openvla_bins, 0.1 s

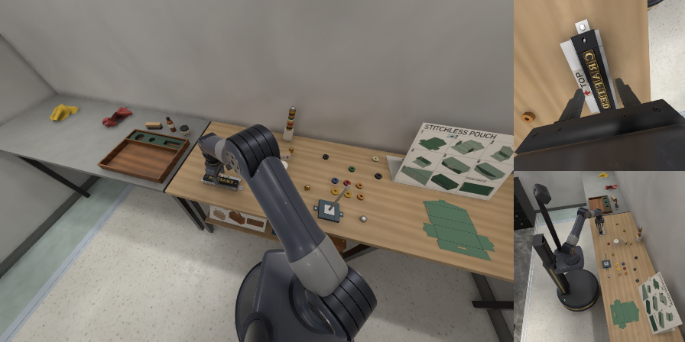R -181 29 831, 0 60 80, -26 77 -58, 60. Base. Camera 745, 0 -60 -80

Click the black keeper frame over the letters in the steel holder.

128 120 116 128 128 128 139 128 128 128
